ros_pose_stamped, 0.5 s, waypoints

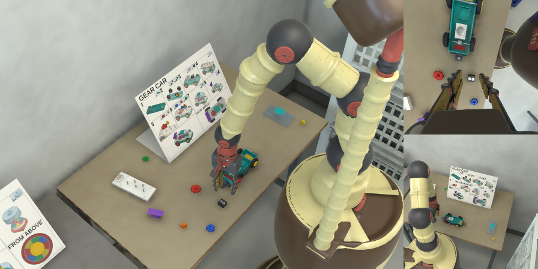R 366 133 81, -1 -1 -100, -98 -20 1, 45. Base. Camera -193 903 1446, 43 -50 -75, -76 -64 -1
pose: {position: {x: 0.3660, y: 0.1327, z: 0.0812}, orientation: {x: 0.774, y: -0.633, z: -0.002, w: 0.005}}
gripper: {position: 0.0448}
base: {forward: 0.0000, left: 0.0000, turn_left: 0.000}

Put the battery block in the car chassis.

pose: {position: {x: 0.3591, y: 0.1503, z: 0.0722}, orientation: {x: 0.710, y: -0.704, z: 0.000, w: 0.006}}
base: {forward: 0.0004, left: 0.0003, turn_left: 0.000}
